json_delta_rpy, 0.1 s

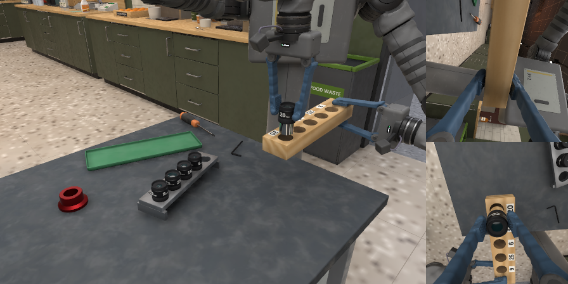R 515 -75 1030, -3 3 -100, -59 -81 -1, 36. L 335 86 959, -66 -75 -1, 2 -2 100, 37. Camera 1164 -168 1281, -89 -9 -46, -10 100 -1

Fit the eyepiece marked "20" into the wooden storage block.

{"right": {"position": {"x": 0.2, "y": 0.0, "z": -2.7}, "grip": 0.00}, "left": {"grip": 0.00}}
